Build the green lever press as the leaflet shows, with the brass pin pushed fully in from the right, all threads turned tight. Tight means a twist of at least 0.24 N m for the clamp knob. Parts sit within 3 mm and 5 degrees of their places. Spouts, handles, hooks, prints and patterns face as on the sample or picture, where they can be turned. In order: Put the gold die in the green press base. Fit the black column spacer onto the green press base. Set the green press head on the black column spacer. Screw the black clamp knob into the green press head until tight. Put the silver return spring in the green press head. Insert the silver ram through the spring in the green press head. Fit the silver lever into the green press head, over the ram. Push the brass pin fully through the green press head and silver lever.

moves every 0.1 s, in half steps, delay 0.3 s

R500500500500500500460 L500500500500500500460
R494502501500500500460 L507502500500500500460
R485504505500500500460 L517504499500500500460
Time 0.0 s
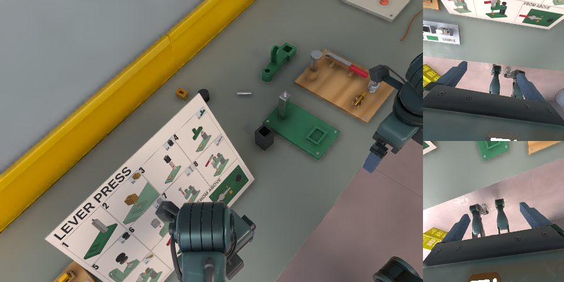C560 R565658327500600501577499564110e636616348 L481658278500600500576500565110e483614204

R469508511500500500460 L534506498500500500462
R450514518500500500460 L556510498
R433520526500500500468 L575514498
R421522530 L587516499
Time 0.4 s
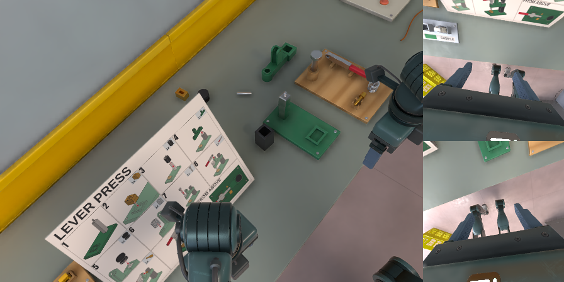C560 R563658328500600501577499564084e635616348 L484658278500600500576500565086e483614204

R416524531 L592518498e510482511
R414524530 L596518495
R421522530 L596518495
R430520526 L595518497
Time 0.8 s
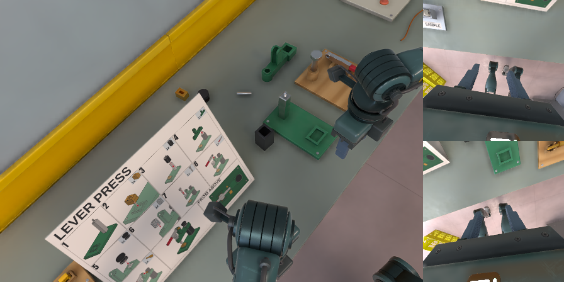C560 R547663334500600500577499564049e623619347 L501661278500600500576501565061e484613205

R446514520 L588518500
R466510512 L578516498
R484506506 L559512498e519480526
R493502503 L539506499
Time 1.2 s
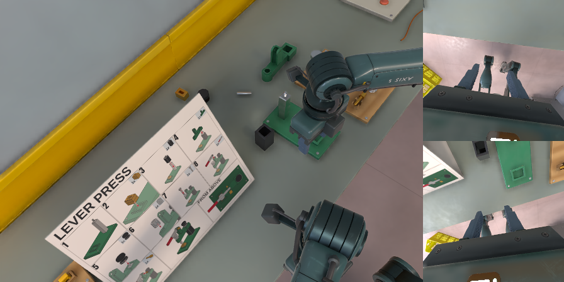C560 R531667340501600500577499564048e606622342 L523665278499600500576501565061e487609211

L522502500
hold
hold
hold
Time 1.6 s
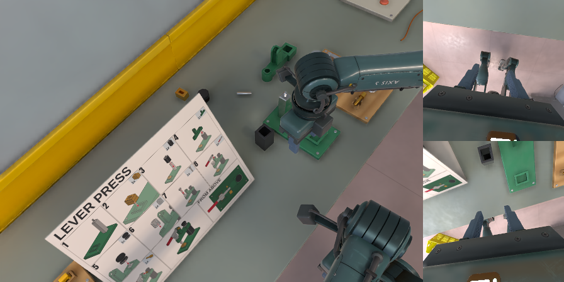C560 R527668341500600501577499564048e602624340 L534668277500600500576500565061e490605217

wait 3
B501500500
B507498501
B517495504
B528492506
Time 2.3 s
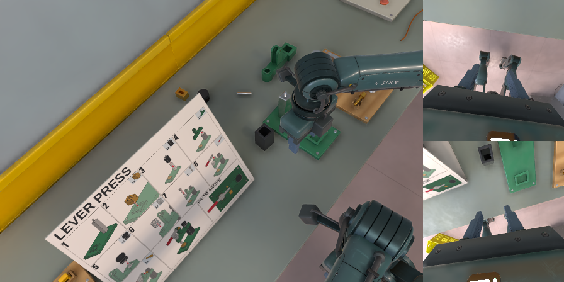C560 R527668341500600501577499564048e602624340 L535667277500600500576500565061e490605217

B538490508
B547488510
B553486511
B558484512
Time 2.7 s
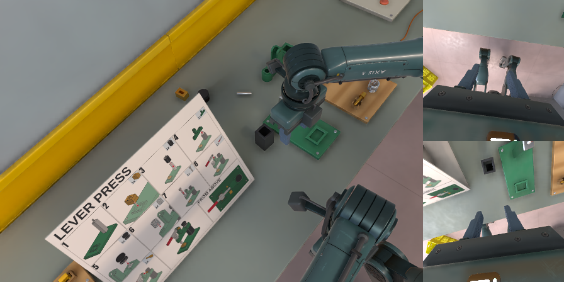C560 R522668349500600501576499565048e598624347 L530667285500600500575500566061e488605222

B561483513
B563483514
B561484513
B557485512
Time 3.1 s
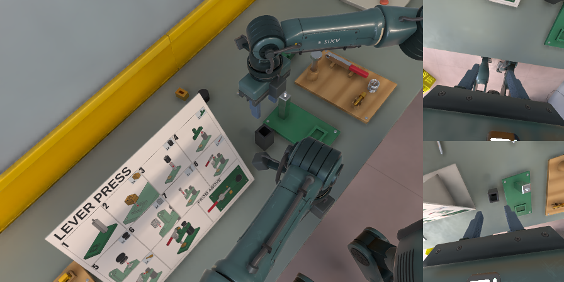C560 R507668368500600501574499568048e584624368 L517667305500600500573500568061e478605240

R501498498 L501500498 B552487511
B544488510
B536490508
B526493505
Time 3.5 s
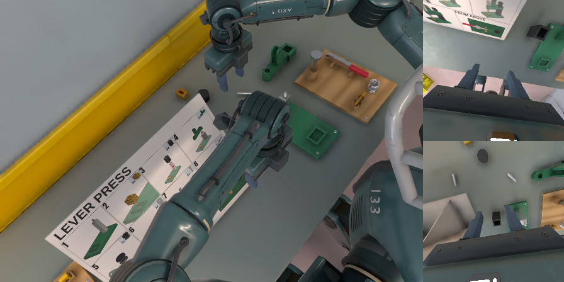C560 R490668390500600501571499571048e566624392 L502668327500600500570500571061e465605260

B515496503
hold
hold
hold
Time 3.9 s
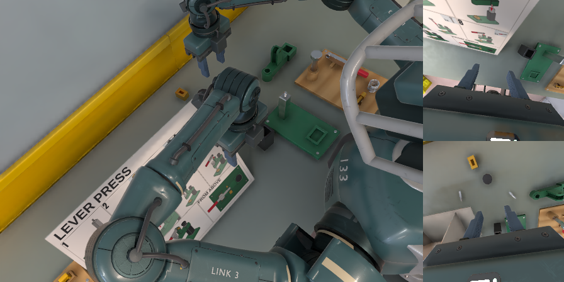C560 R480668401500600501569499572048e555624407 L494668338500600500569500573061e457605273

hold
hold
hold
R493506502502500501500
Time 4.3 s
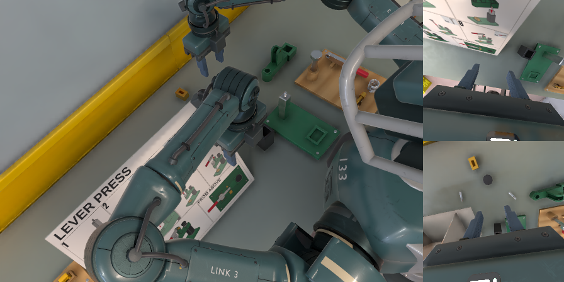C560 R480668401500600501569499572048e554624408 L494668338500600500569500573061e457605273

R484516507503498505500
R467532515506496508500
R452544520510496510500
R440556523511494514500
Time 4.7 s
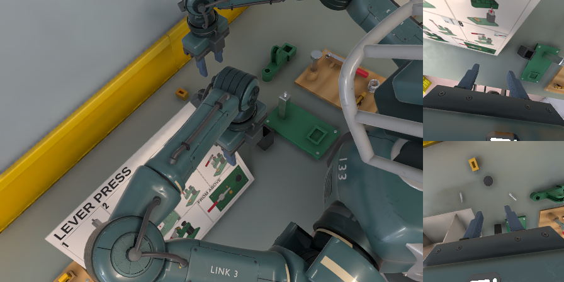C560 R479669401499600502569500572048e553624408 L494668338500600500569500573061e457605273

R433564525513494519500
R433570525513494519500
R437572526514494517500
R451570522514494517500
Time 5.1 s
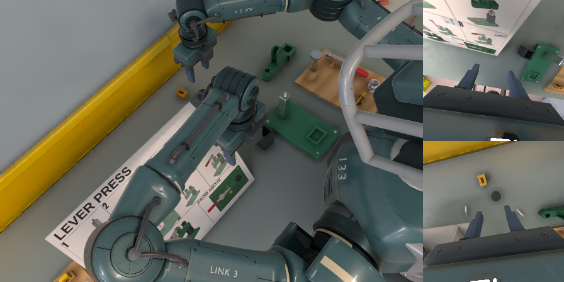C560 R467679406489599509566500575048e549629406 L494668338500600500569500573061e457605273

R467562515511494514500
R482546506508496509500
R492530501505498507500
R497514500
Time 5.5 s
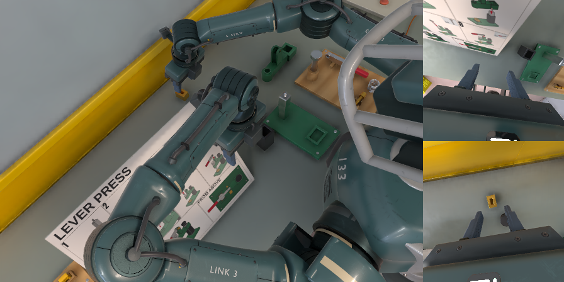C560 R455695411477596518562501578048e543638403 L494668338500600500569500573061e457605273

hold
hold
hold
hold
